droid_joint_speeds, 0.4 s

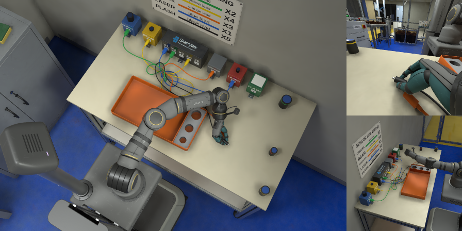R joints -10 85 -72 54 26 98 166, 441 -272 14, -14 -63 -76, -98 21 0, 2, tips 13 29 104, 15 51 105, 5 37 58. Torso joints 531. Base. Camera -41 -343 1619, 28 20 -94, 50 -87 -3

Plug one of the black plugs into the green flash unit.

[-0.02, -0.12, -0.05, 0.02, -0.08, 0.08, -0.09, 1.00, -0.001, -0.031, 0.016, -0.006, 0.031, 0.017, 0.000, 0.000, -0.004, 0.000, 0.000, 0.000, 0.000]
